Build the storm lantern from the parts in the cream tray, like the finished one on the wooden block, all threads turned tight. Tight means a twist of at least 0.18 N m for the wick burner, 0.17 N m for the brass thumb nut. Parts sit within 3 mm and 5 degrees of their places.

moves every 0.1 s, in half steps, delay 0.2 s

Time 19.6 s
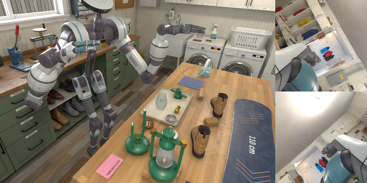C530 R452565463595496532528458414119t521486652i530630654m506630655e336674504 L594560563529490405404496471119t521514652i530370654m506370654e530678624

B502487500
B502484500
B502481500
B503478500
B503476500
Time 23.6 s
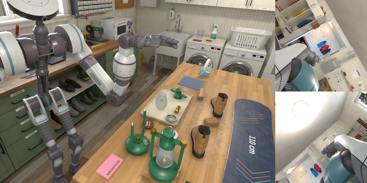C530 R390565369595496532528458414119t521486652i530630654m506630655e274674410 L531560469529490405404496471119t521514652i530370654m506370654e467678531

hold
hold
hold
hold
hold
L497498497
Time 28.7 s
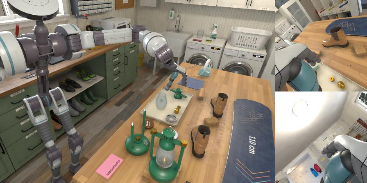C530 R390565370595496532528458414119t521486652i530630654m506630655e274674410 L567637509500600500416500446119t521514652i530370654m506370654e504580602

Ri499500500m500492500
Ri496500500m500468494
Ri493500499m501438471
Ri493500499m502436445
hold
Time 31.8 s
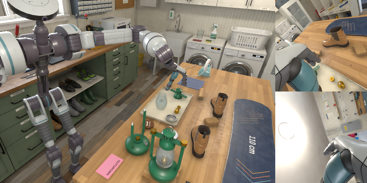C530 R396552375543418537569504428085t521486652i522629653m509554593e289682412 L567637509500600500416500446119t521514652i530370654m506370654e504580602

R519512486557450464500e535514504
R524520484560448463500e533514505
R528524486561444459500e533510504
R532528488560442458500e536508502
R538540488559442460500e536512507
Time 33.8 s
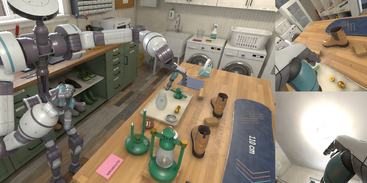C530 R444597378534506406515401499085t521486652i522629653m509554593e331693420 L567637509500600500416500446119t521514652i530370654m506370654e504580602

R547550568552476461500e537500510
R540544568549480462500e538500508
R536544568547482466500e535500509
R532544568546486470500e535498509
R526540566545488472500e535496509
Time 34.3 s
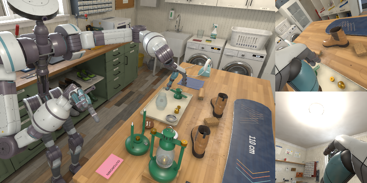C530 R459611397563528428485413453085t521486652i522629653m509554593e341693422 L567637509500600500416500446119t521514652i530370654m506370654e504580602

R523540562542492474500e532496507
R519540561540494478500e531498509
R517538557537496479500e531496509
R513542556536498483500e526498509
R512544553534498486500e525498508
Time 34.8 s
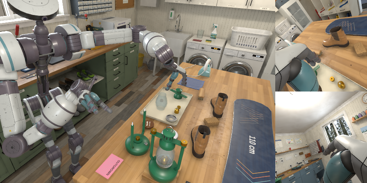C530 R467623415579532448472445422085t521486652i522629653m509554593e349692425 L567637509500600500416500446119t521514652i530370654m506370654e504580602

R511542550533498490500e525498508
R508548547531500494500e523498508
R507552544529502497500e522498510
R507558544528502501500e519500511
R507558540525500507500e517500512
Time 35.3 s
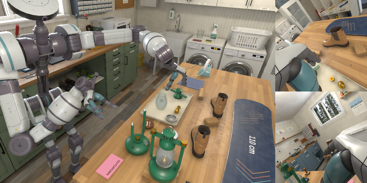C530 R470636431585535461467478408085t521486652i522629653m509554593e355692427 L567637509500600500416500446119t521514652i530370654m506370654e504580602

R505554535522500510500e513500510
R503544528518500510500e509500508
R502536520514500508500e508500508
R501526513510500507500e507500505
R500516509e505500504
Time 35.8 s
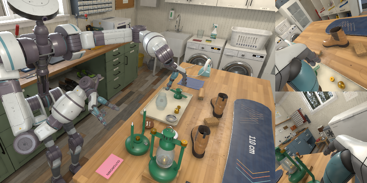C530 R472650441583546469466497406085t521486652i522629653m509554593e359692429 L567637509500600500416500446119t521514652i530370654m506370654e504580602

R500508504503500503500e504500502
Re502500501
hold
hold
hold
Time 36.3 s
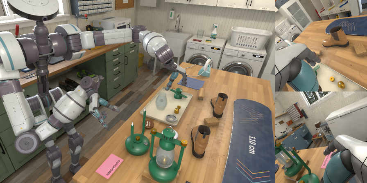C530 R472655443582550471466500406085t521486652i522629653m509554593e360692430 L567637509500600500416500446119t521514652i530370654m506370654e504580602

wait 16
L497524486t500497501i500503501m500503500
L495552472500502500500t500494501i500507501m500507500
L494578458500504500500t500490501i500510501m500510500
L496586455500504500500t500489501i500510500m500511500e513522464
L494588454500504500500t500489500i500509500m500511500e513520460
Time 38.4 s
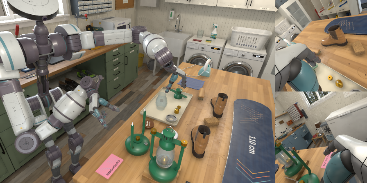C530 R471655443582550471466500406085t521486652i522629653m509554593e360692430 L566642506500600500415500447117t522511653i530374655m506373654e505582600

L492582457498506499500t500497500i500501500m500501500e511522464
L493568462t500485501i500509501m500505500
L493562471500502500500t499500500i500502500m500502500
L496544474t500498499m500505500
L499534482500502500500t500500499i500499500m500502500
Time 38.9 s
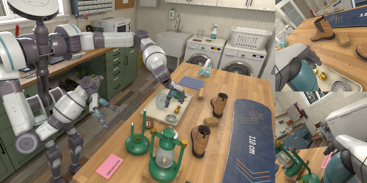C530 R472655443582550471466500406085t521486652i522629653m509554593e360692430 L565662496500600500413500450094t522499654i530384655m506384654e508588590

L500518491t501484500i500509500m500506500
L499506497t500501500i500501500m500501500
Li500499499
hold
Lt500502500i500501500m500501500
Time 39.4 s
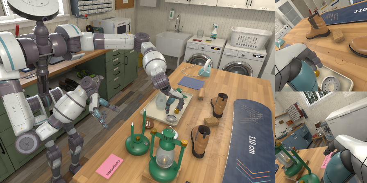C530 R472655443581550471466500406085t521486652i522629653m509554593e360692430 L564671491500600500413500451075t522487654i530392655m506390654e509591585

L500516500i500502500
L500534500
L499548502e501512494
L502548501e501512494
L502544501e501514494
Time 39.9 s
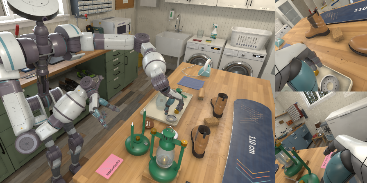C530 R472655443582550471466500406085t521486652i522629653m509554593e360692430 L564675491500600500413500451082t521494654i530391655m506391655e509593585

L499542502e501516494
L500532500e500512496
L498522499e500508496
L498512499
hold
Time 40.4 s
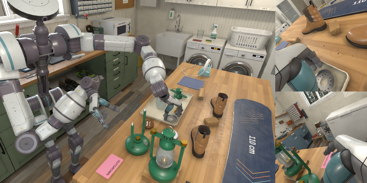C530 R472654443582550471466500406085t521486652i522629653m509554593e360692430 L565686491500600500413500451082t521493654i530391655m506391655e509596583

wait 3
Lt500498500i500503500m500503500
Lt500497500i500505500m500505500
Lt500497500i500505500m500505500
Lt500496500i500505500m500505500
Li500505500m500505500
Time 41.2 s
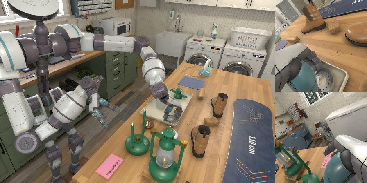C530 R472655443582550471466500406085t521486652i522629653m509554593e360692430 L564687491500600500413500451077t522492654i530395655m506394654e509597583

Lt500497500i500505500m500505500
Lt500497500i500505500m500505500
Lt500501500i501500500m500505500
Lt500496500i500502500m500501500
Lt500489499i500505499m500501499
Lt500484499i499509499m500502499
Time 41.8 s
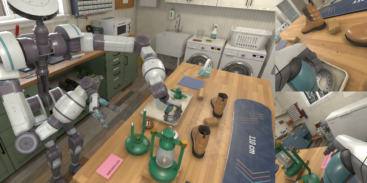C530 R472655443582550471466500406085t521486652i522629653m509554593e360692430 L564687491500600500413500451069t522489654i530400655m506401655e509597583

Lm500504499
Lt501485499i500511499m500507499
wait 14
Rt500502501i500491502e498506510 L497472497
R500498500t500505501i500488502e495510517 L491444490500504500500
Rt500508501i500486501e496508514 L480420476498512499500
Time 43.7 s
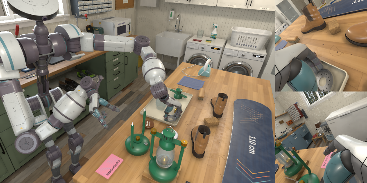C530 R472655443582550471466500406085t521486652i522629653m509554593e360692430 L564687491500600500413500451066t521487653i530401654m506401654e509597583

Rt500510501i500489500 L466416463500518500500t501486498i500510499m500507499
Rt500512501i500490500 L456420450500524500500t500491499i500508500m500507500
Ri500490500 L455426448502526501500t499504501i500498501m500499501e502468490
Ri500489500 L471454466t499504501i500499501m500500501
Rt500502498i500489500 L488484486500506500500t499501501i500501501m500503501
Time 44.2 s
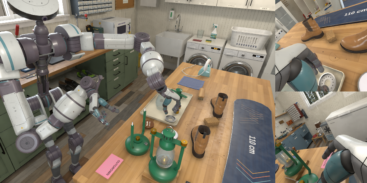C530 R471654443582550471466500406065t522497654i522611654m509554593e359693433 L558669484500600500408500462037t523470652i530414653m506410653e509590584

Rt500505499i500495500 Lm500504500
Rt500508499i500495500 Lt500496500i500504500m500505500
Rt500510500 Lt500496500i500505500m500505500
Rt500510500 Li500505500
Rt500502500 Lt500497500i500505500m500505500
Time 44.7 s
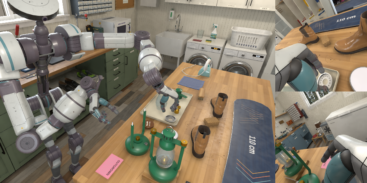C530 R472654443582550471466500406048t522507653i522598654m509554593e359693433 L554663480501600500405501469036t522471653i530416655m506413654e509587583

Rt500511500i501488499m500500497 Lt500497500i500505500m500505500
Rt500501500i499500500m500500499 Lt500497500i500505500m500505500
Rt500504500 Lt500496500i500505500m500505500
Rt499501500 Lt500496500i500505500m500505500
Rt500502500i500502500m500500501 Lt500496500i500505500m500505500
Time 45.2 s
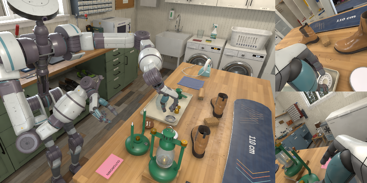C530 R472654443582550471466500406032t522519653i522590654m509554591e359693433 L554663479500600500405500469024t522466653i530423655m506421654e509587583

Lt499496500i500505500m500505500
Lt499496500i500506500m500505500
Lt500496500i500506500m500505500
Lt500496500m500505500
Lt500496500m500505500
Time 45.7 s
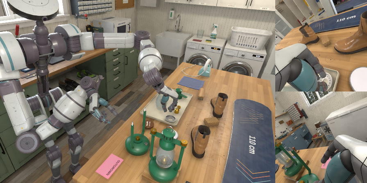C530 R472654443582550471466500406034t521520653i521595654m509554593e359693433 L554663479500600500405500469010t521460653i530431655m506428655e509587583

Li500498500m500499500
L508508512500498500500t500502500i500489500m500492500
L521522527500496500500t500507500i500487500m500488500
L531532540500494500500t500510500i500486500m500488500
L533532540500492500500t500511500i500488500m500488500
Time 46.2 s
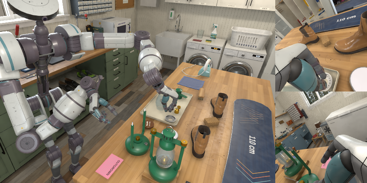C530 R472654443582550471466500406034t522520653i521595654m509554593e359693433 L554663480500600500405500469004t521456653i530432655m506431654e509588584

L526526535500492500500t500511500i500488500m500489500
L519520526t500512500i500488500m500489500
L513512514500498500500t500512500i500489500m500489500e499498508
Lt500512500i500489500m500489500
Lt500512500i500489500m500489500
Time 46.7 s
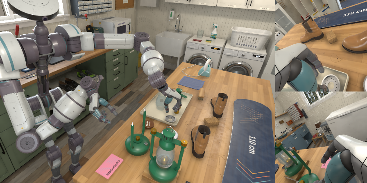C530 R472654443582550471466500406034t522520653i521595654m509554593e359693433 L562671489500600500407500463039t521471653i530412655m506412654e508591588

Lt500512500i500489500m500489500
Lt500506500i500495500m500494500
L499512502t500498500i500502500m500501500
L499530502t500499500i500501500m500501500
L499546502t500504500i500496500m500497500
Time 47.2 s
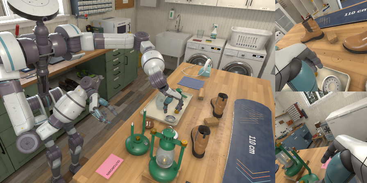C530 R472654443582550471466500406034t522520653i521595654m509554593e359694433 L562671490500600500407500463073t521489653i530396655m506396655e508591589

L500550500t500507500i500493500m500494500
L500546500t500505500
L500542500e501510492
L498534499
L498524499
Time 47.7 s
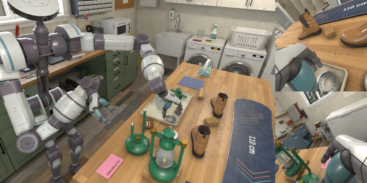C530 R472654443581550471466500406034t522520653i521595654m509554593e359694433 L562682490500600500407500463079t521492653i530392655m506392655e509595587

L499516502
L502506501
hold
Lm500499500
Lt500499500m500501500
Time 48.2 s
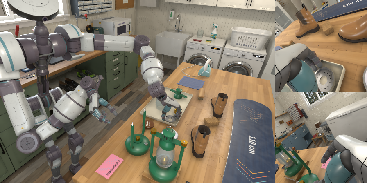C530 R472654443582550471466500406034t522520653i521595654m509554593e359694433 L562687490500600500407500463080t521492653i530391655m506392654e509597586

Lt500495500i500503500m500504500
Lt500494500i500504500m500505500
Lm500505500
Lt500495500i500504500m500505500
Lt500496500i500504500m500505500
Lt500496500i500504500m500505500
Lt500501500i500504500m500499500
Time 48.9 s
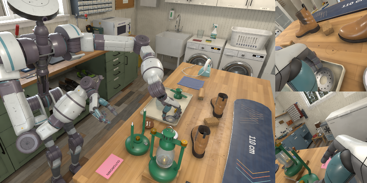C530 R472654443582550471466500406034t522520653i521595654m509554593e359694433 L562687490500600500407500463070t521487653i530395655m506397654e509597586

Lt500498500i500501500m500501500
Lt501492500i500504500m500502500
Lt501486499i500507499m500505499
Lt501485499i500508499m500505499
Lt501485499i500509500m500506499
Li500510499m500506499
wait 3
L495470496500502500500
L490438489500504500500
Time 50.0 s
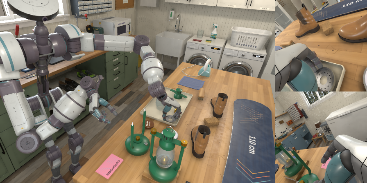C530 R472654443582550471466500406034t522520653i521595654m509554593e359694433 L562687490500600500407500463065t521485653i530398654m506401654e509597586

L477414473500510500500e499464506
L462412457500518500500e502462496
L452410444500524500500e501464492
L449416441500526500500e502468490
L448420438500530500500e503468484
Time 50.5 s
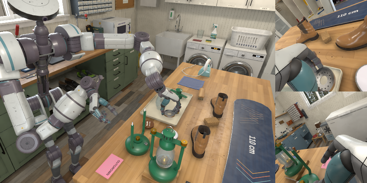C530 R472654443582550471466500406034t522520653i521595654m509554593e359694433 L556669484500600500404500472065t521485653i530398654m506401654e509591587

L447424440501530503500e503470484
L447420440499532502500e502468481
L446422439500532500500
L446424439500534500500
L446420438499534502500
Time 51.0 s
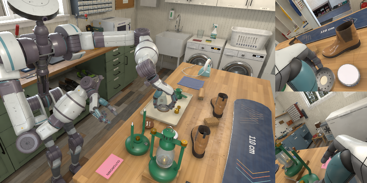C530 R472654443582550471466500406034t522520653i521595654m509554593e359693433 L542649468500600500400500499065t521485653i530398654m506401654e509582583

L447422440499532502500e500464470
L446420438499532502500e500462470
L446420439500530500500e499462467
L446424439500528500500e500468461
L445428435499526502500e498466454
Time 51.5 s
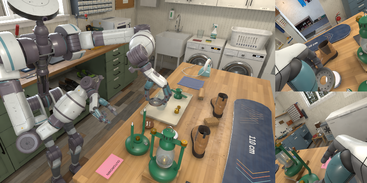C530 R472654443582550471466500406034t522520653i521595654m509554593e359693433 L528628452500600500404500529065t521485653i530398654m506401654e510574576

L444446434499522502500e499472447
L450486444500516500500e500486454
L463534460500508500500
L483556479
L496556494
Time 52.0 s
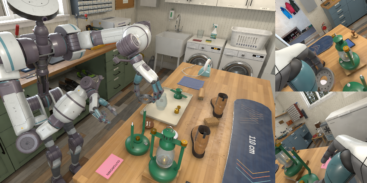C530 R472654443582550471466500406034t522520653i521595654m509554593e359694433 L515615437501600500411500546065t521485653i530398654m506401654e509566564

L502534501
L499512502
hold
hold
L490522489
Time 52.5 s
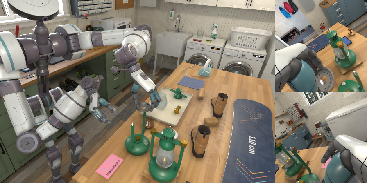C530 R472654443582550471466500406034t522520653i521595654m509554593e359693433 L513625434500600500412500547065t521485653i530398654m506401654e510571561

L480548480e502514479
L476576479e503526473
L480586480e504534476
L486598487e504544480
L492596494e504544486
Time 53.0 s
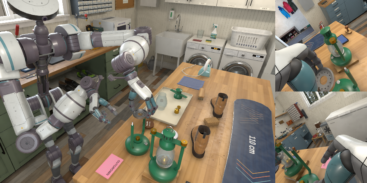C530 R472654443582550471466500406034t522520653i521595654m509554593e359693433 L510634431500600500412500547065t521485653i530398654m506401654e511574557

L496586498t500485498i499508500e502540490
L496580498e501538492
L498566499e502532496
L500552500e501526498
L499540502e501520498
